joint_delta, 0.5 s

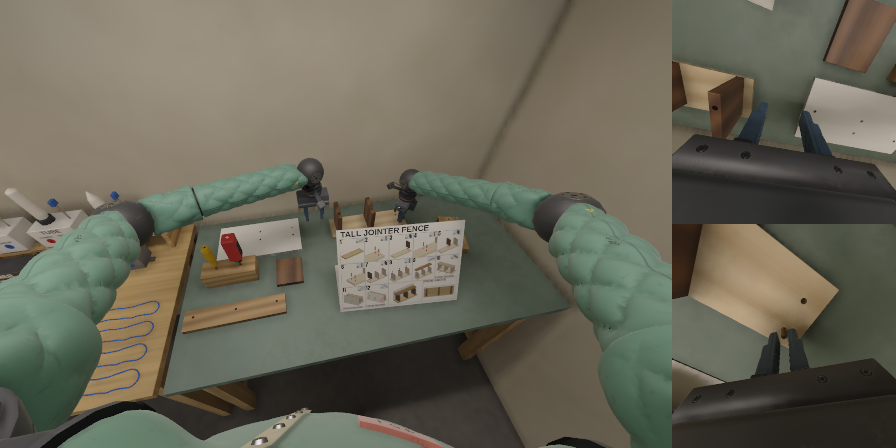R joints 70 28 -98 60 82 -66 -25, 939 -231 49, 0 0 -100, 87 -50 0, 13. L joints 62 34 -79 90 -114 85 -111, 816 132 161, 0 0 -100, -26 97 0, 45. Torso joints 902. Base. Camera 148 5 860, 67 4 -74, 7 -100 0

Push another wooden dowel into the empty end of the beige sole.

R505504502508501494502487 L500500500499500500500500 B500500500
